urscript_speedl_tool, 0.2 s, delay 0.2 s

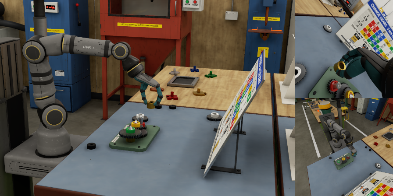R 19 453 1445, 1 100 0, 97 -1 -24, 24, tips 13 22 104, 20 58 105, 5 58 104. Base. Camera 558, 0 29 96, 100 -1 0

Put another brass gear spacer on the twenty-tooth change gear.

speedl(in_tool([-0.026, -0.016, 0.040, 0.00, 0.00, 0.00]), a=5)
rq_move(227)
set_thumb([0.000, 0.000, 0.000])
set_index([0.000, 0.000, 0.000])
set_middle([0.000, 0.000, 0.000])
set_base([0.000, 0.000, 0.00])
